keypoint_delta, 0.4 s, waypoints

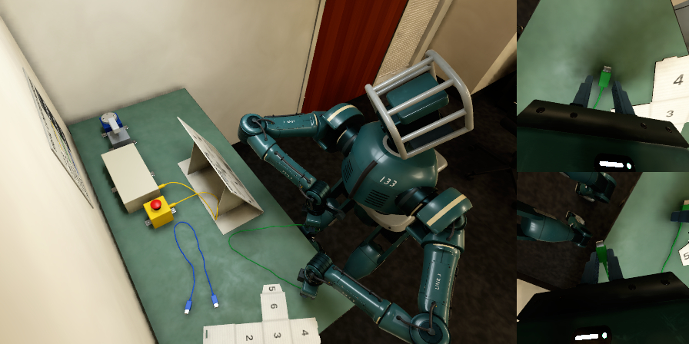R 258 983 531, 11 99 -4, -25 -1 -97, 16. L 232 1069 335, -1 100 0, -35 0 -94, 36. Base. Camera 1089, 5 79 62, 100 -6 0

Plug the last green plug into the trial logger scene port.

R500500500496500485504500515 L500508500500501500500501500 B500500500
